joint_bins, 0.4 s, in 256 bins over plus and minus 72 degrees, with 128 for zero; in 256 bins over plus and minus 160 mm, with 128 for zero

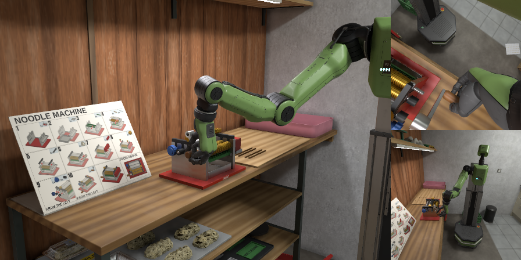R joints 45 17 66 -109 -109, 584 -392 140, 9 -75 -65, -9 64 -76, 16, tips 14 31 124, 24 62 125, 5 61 125, -10 43 56. Torso joints 733. Base. Camera 1337 455 469, -65 -72 -22, -74 67 0

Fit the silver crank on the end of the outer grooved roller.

128 128 129 127 128 2 128 128 128 128 128 128 128 128 128 128 128 128 107 128 128 128
